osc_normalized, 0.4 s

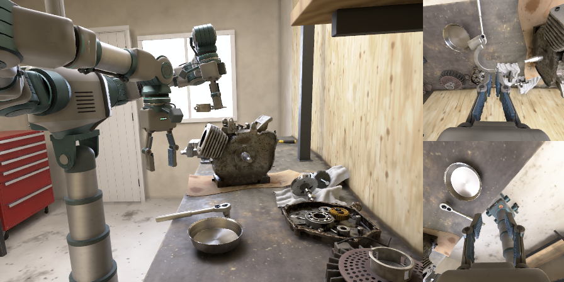R 387 -178 244, -1 -1 -100, -65 -76 1, 47. L 481 92 370, 16 0 -99, -1 100 0, 8. Base. Camera 654 -776 404, -22 96 -17, 98 22 -5

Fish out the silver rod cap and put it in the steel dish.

[0.000, -0.014, -0.002, 0.005, 0.000, 0.000, 0.02, 0.000, -0.015, 0.001, 0.004, 0.000, 0.000, 0.89, 0.131, -0.741, 0.100]
